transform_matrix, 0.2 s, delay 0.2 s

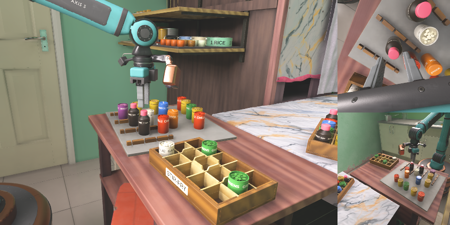R 628 -142 125, 0 0 -100, 68 73 0, 37. Camera 332 -891 347, 44 84 -31, 89 -46 2
matrix: -0.730 0.683 -0.001 0.628 0.683 0.730 -0.003 -0.142 -0.001 -0.002 -1.000 0.125; gripper: 0.037

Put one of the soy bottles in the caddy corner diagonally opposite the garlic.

matrix: -0.736 0.677 -0.003 0.629 0.677 0.736 0.000 -0.142 0.002 -0.002 -1.000 0.107
